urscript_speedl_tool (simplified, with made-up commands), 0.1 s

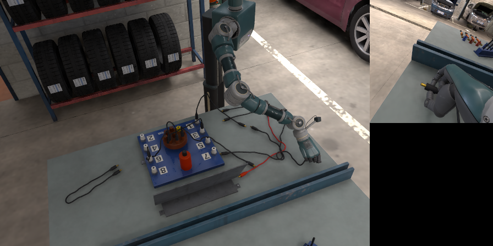R 530 1279 1048, 31 95 7, 24 -1 -97, 3, tips 18 32 107, 18 56 109, 6 45 63, -10 43 56, -22 42 51. Base. Camera 1283, -6 68 73, 100 9 0

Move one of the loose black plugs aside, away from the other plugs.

speedl(in_tool([-0.022, 0.000, 0.065, 0.00, 0.00, 0.00]), a=5)
rq_move(255)
set_thumb([0.000, 0.000, 0.000])
set_index([0.000, 0.000, 0.000])
set_middle([0.000, 0.000, 0.000])
set_ring([0.000, 0.000, 0.000])
set_little([0.000, 0.000, 0.000])
set_base([0.000, 0.000, 0.00])
